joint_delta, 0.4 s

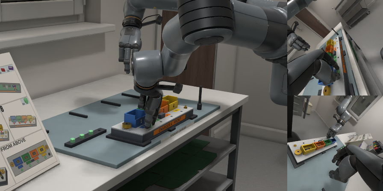R joints 84 42 -67 68 125 -80 -69, 620 -50 158, 1 1 -100, -35 94 1, 26, tips 17 26 123, 25 68 125, 6 68 124, -13 40 67. L joints 74 96 -93 141 90 -23 -23, 443 158 62, 17 -5 -98, -27 96 -9, 3, tips 17 -33 124, 24 -58 125, 6 -45 63, -14 -42 57. Torso joints 523. Base. Camera -139 1297 476, 45 -85 -26, -88 -48 4

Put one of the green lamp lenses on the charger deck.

R500500500500500500500501t500500500i500500500m500501500r500500500 L500500500500500501499508t500506500i500494500m500501504r500501503 B500500500
